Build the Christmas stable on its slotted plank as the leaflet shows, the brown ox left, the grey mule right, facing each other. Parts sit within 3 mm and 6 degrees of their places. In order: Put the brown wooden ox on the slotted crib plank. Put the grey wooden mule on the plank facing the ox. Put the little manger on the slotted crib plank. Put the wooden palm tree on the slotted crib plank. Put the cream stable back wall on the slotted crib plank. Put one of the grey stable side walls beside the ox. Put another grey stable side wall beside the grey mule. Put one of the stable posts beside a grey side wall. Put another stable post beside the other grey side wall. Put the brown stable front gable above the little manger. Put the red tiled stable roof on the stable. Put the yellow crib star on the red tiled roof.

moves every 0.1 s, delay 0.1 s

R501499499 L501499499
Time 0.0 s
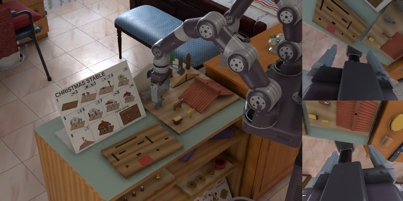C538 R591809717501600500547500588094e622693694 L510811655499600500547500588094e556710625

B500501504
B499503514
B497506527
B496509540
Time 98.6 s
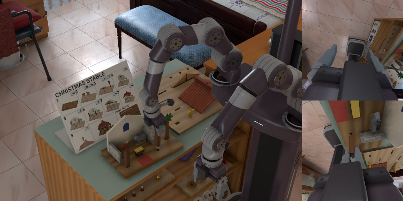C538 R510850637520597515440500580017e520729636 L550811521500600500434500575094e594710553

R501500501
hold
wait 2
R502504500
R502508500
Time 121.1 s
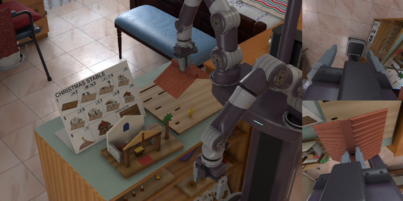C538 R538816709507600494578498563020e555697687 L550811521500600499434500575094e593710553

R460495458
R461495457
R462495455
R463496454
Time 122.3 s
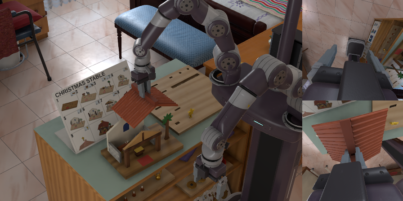C538 R493812652507600494580498561020e533701657 L550811521500600499434500575094e594710553

R478523463
R485532474
R492530486
R498522495
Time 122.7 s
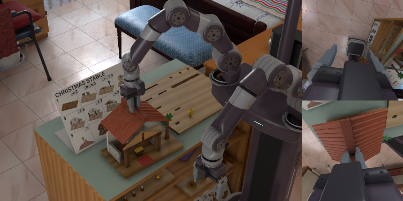C538 R483821637507600494580498560020e523710648 L550811521500600500434500575094e594710553

R501511499
hold
hold
hold
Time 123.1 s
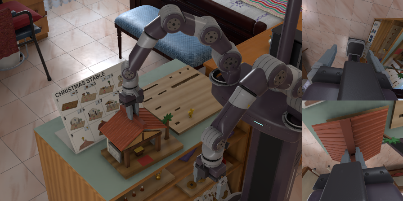C538 R482827636506600493580499560020e520714647 L550811521500600500434500575094e594710553

R501502499
R502505499
R503506500
R503505500
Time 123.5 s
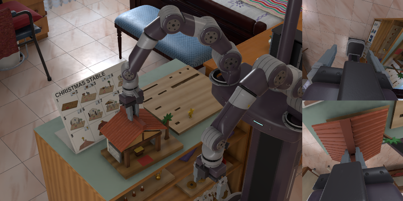C538 R482829635506600494580499560020e519715647 L550811521500600500434500575094e594710553

R502504500
R501504500
R501505500
R501506500
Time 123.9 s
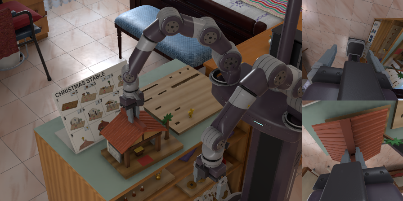C538 R482832635506600494580499560020e518717647 L550811521500600500434500575094e594710553

R501505500
R501504500
hold
R502501500
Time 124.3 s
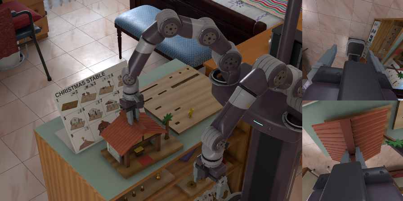C538 R482834635506600494580499560020e517719646 L550811521500600500434500575094e594710553

hold
hold
R501502500500500500514
hold
hold
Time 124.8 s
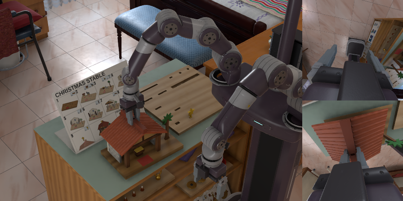C538 R482835635506600494580499560034e517719646 L550811521500600500434500575094e594710553

hold
R502494500
R502487500
R503479503
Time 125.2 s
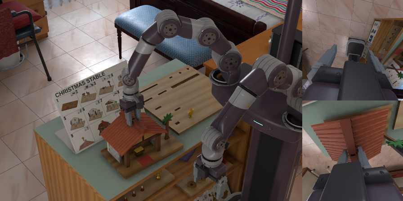C538 R482834635506600494580499560034e517719646 L550811521500600500434500575094e594710553

R506472507
R512475516502503502500
R520488529504508503500
R526502538505515503500e508487515 Le499502499
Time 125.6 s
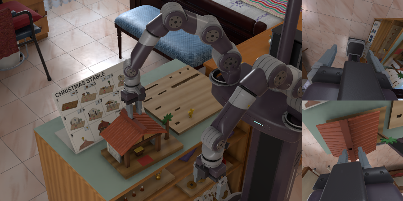C538 R484825639504600494581500559034e523711649 L550811521500600500434500575094e594710553

R529513543504523502500
R531520544503527501496
R532522544502529501500
R535522542502529500500
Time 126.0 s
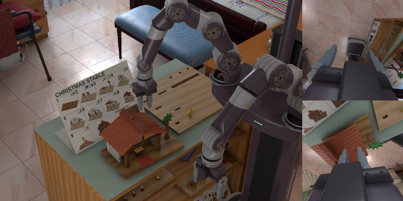C538 R495829655500600499594500533030e525708657 L550811521500600500434500575094e594710553

R538522540501529500500
R540522537500529500500
R542522535500529500500
R544523533501529500500e498518538 Le500501500
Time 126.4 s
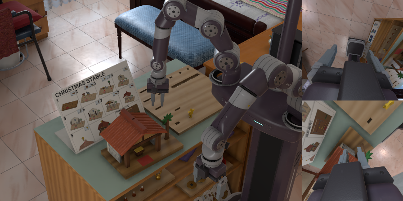C538 R510839672500600499600500492030e524712669 L550811521500600500434500575094e594710553

R547523530500529500500e498521542
R549523527500529500500
R549522526501529500500
R549522524501528499500
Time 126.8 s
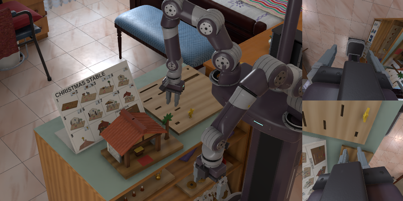C538 R528848684500600499588500452030e525721687 L550811521500600500434500575094e594711553

R546523522501525499500
R537521517501519499500
R524518512502510500500
R513512506
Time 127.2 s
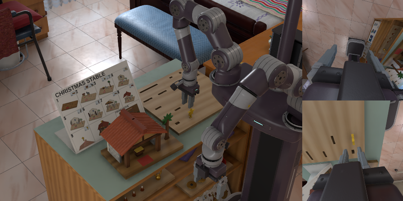C538 R546857693500600499566499425030e535732706 L550811521500600500434500575094e594711553

hold
R502500500
hold
hold
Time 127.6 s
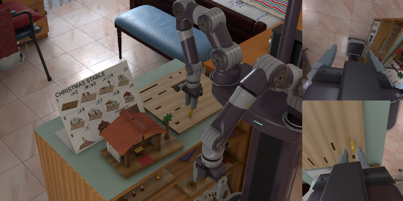C538 R549861695500600500564500423030e537736710 L550811521500600500434500575094e594711553

hold
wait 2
R502499501
hold
R501499500
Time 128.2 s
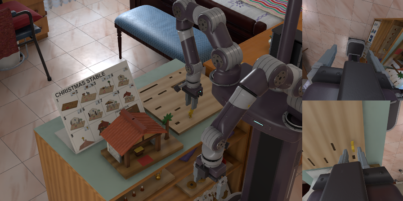C538 R549861695500600500564500423030e537736710 L550811521500600500434500575094e594711553

hold
R501501500
R502507500499500500500
R503513500
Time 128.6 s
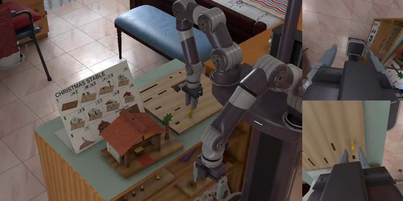C538 R549861695500600500564500423030e537736710 L550811521500600500434500575094e594711553

R503520500499501499500
R502523500
R501519499500500500500
R501512499
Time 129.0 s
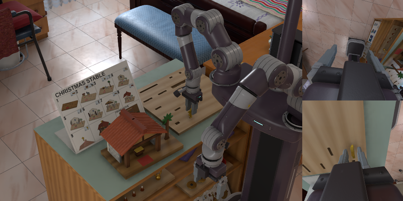C538 R550870695501600499564498423030e536745713 L550811521500600500434500575094e594711553

R502506500
R502501500
hold
R500499500500500500470
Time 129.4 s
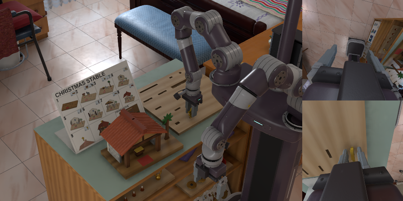C538 R550872695501600499564499423030e536749713 L550811521500600500434500575094e594711553

hold
hold
hold
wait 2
R502493499
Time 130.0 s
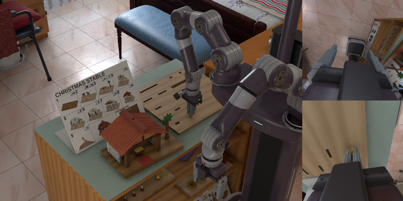C538 R550872695501600499564499423007e536749713 L550811521500600500434500575094e594711553

R501487499
R500480499
R498474497
R491466491
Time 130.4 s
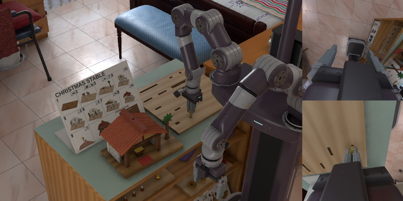C538 R550868695501600499564499423007e536744712 L550811521500600500434500575094e594711553

R482462484
R474464476500501500500
R468469470
R465474467
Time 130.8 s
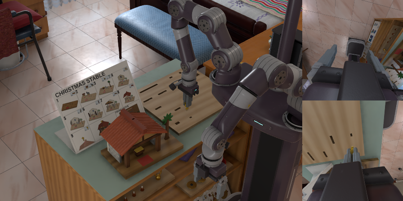C538 R543853689501600500563499423007e531728698 L550811521500600499434500575094e594711553

R465476467
R464476467499501501500
R464476468
R464477467
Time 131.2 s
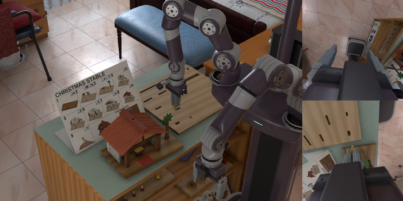C538 R528843676501600501563500422007e525715676 L549811521500600500434500575094e594710553

R464477468499501500500
R463476468e510485470 Le500499500
R462475468
R464476466
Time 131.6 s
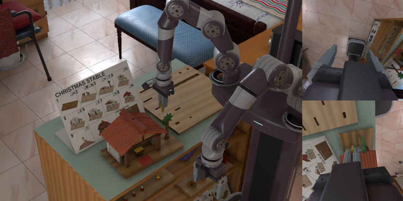C538 R512834663501600501562500421007e527708661 L550811521500600499434500575094e594710553

R463476466499501501500
R463476467
R464477468499501500500
R466480469499501500500
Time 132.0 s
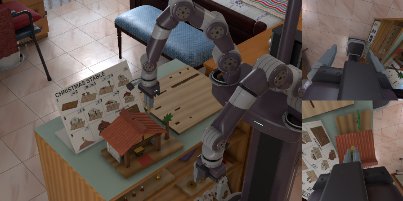C538 R496824649501600501561500421007e529705652 L550811521500600500434500575094e594710553

R469483472
R477491479
R486498487
R494500494
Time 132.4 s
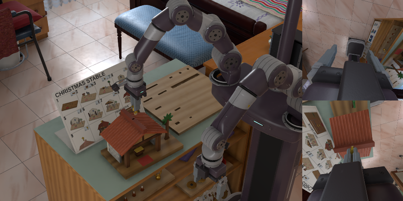C538 R483818638501600501560500420007e527706647 L550811521500600500434500575094e594710553

R499499498
R501499500
hold
hold
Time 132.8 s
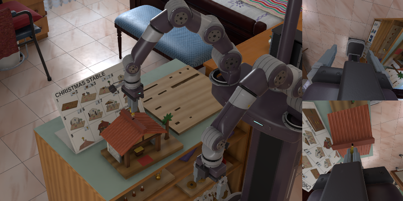C538 R482818636501600500560500420007e526707646 L550811521500600500434500575094e594710553

R501502500
R502505501
R502506501
R502505501
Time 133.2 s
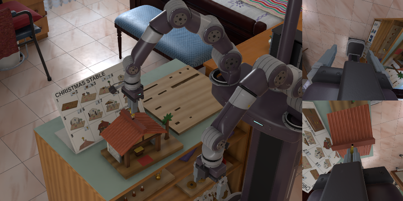C538 R482820636501600500560500420007e525708646 L550811521500600500434500575094e594710553

R502505500
R501506500
R501506500
R501506500
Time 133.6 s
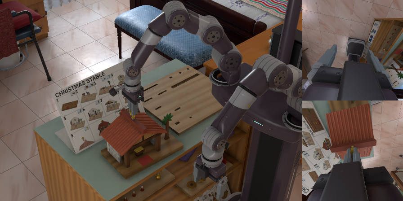C538 R482822636501600500560500420007e524710646 L550811521500600500434500575094e594710553

R502506500
R502505500
hold
R501502501
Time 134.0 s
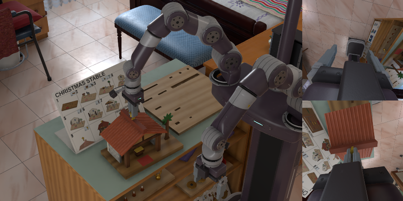C538 R482824636501600500560500420007e523711645 L550811521500600500434500575094e594710553

hold
hold
R501502500500500500518
hold
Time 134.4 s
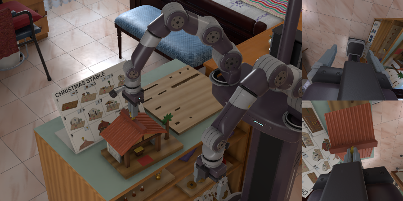C538 R482824636501600500560500420007e523711645 L550811521500600500434500575094e594710553

hold
hold
R502497501
R502492501
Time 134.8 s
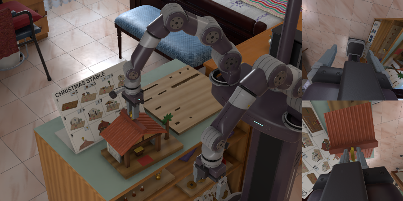C538 R482825636501600500560500420025e522712645 L549811521500600500434500575094e594710553

R502485500
R502476500
R501468500
R502463500
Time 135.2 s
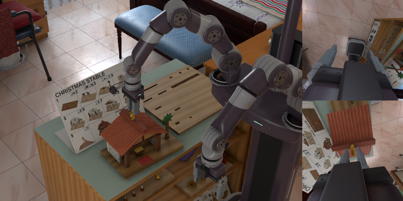C538 R482818636500600500560500420025e525708646 L550811521500600500434500575094e594710553

R504463501
R512469503
R522477505500500499540
R532486507500500499540
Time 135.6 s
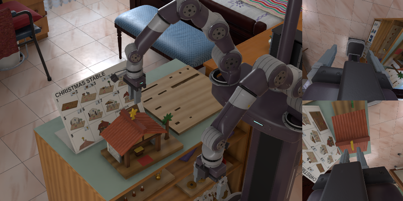C538 R485804637500600500560500420025e534700648 L550811521500600500434500575094e594710553

R536492508500500499540
R530496507500500500530
R521498505
R511499503
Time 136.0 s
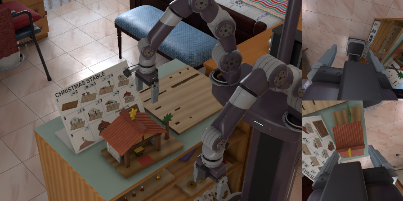C538 R497801640500600500560500420094e544694650 L550811521500600500434500575094e594710553

hold
hold
hold
hold
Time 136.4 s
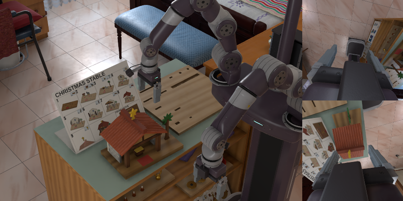C538 R499801640501600500560500420094e546693651 L550811521500600500434500575094e594710553

hold
hold
hold
hold
